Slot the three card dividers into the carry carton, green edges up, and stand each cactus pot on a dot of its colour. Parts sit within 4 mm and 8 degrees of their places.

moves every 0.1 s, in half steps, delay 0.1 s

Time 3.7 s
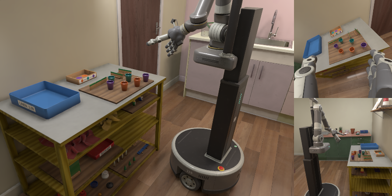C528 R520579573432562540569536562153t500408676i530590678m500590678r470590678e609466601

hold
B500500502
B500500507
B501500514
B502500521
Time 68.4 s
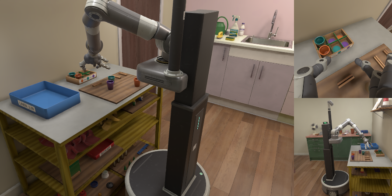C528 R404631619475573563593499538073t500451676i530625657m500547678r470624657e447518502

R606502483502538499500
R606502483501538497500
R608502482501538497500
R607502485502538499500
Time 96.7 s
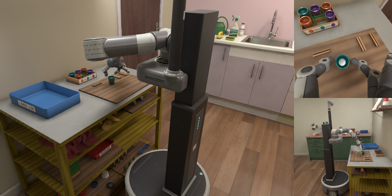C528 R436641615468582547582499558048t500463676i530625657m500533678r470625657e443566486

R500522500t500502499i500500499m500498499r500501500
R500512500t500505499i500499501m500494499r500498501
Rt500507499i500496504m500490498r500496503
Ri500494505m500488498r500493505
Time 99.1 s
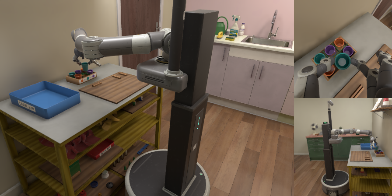C528 R380628637489582556597498523045t500464676i530605671m500532678r470607671e434569512

R494512502501500502500
hold
hold
hold
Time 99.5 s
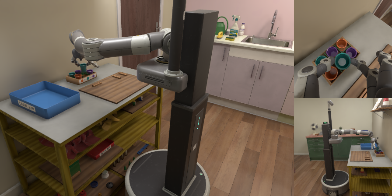C528 R379630638488582556597498522045t500464676i530605671m500532678r470607671e434570512

hold
R500516500
R500534500
R500548500i500501499m500494498r500507495
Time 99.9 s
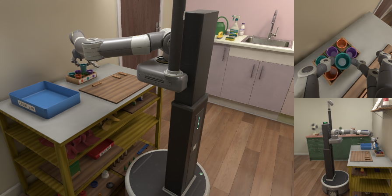C528 R379633638488582556597499523045t500464676i530605671m500532678r470607671e434572512

R500552500i500502499
R502550499e505536502
R502540499
R500528500
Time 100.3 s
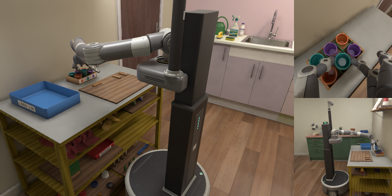C528 R379644638488582556597498522045t500464676i530607670m500532678r470611668e435579513

R500518500
hold
hold
hold
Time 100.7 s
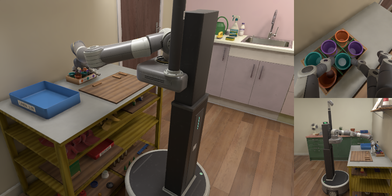C528 R379647638488582556597499523045t500464676i530607670m500532678r470611668e435580513

R500500500500498500500t500503500i500501499m500495499
Rt500501500i500501500m500498500r500501499
Rt500499500i500500501m500501500r500501500
R500500500500502500500t500498500i500499501m500502500
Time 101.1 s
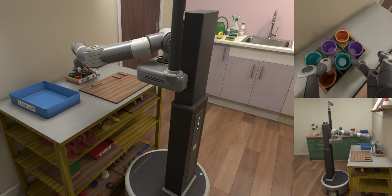C528 R379647638488582556597499523047t500463676i530609670m500533678r470610669e435580513

R500496500t500496500m500503500
R500490500t500495500i500498500m500504500r500500501
R500476500t500488500i500510493m500512500r500507495
R502462499t500487500i500514490m500514500r500509493
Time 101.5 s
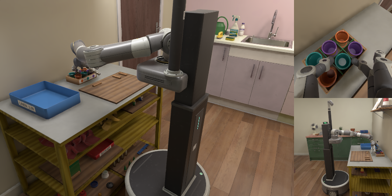C528 R379644638488582556597499523058t500458676i530603673m500539678r470611668e435578513

R508442497m500512500r500506495
R514426491i500517486r500506495e498460482
R529422480r500506494e503456465
R543428471i500513489r500506494e507454453
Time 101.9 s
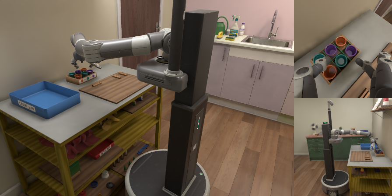C528 R382630635488582556597499523079t500448676i530616664m500550678r470620661e435569508

R545440466e510460454
R544454468i500508493r500503498
R535470478i500505496
R525484485i500505496
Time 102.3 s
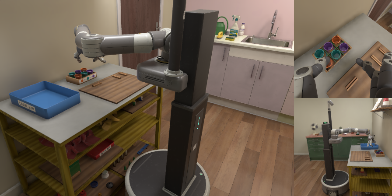C528 R392619629487582556597499523079t500448676i530623658m500550678r470626656e438562498

R510492492i500501499
hold
R500500500i500501499
hold
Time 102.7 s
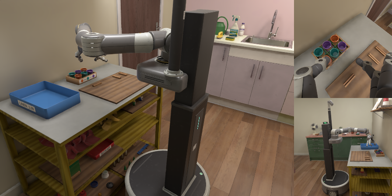C528 R393618628488582556597499523079t500448676i530623659m500550678r470625657e438561497

hold
hold
hold
hold
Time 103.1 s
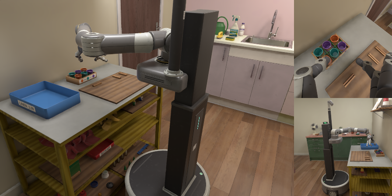C528 R393618628488582556597499523079t500448676i530623659m500550678r470625657e438561497

hold
hold
hold
hold
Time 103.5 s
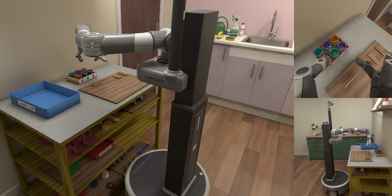C528 R393618628488582556597499523079t500448676i530623659m500550678r470625657e438561497

done
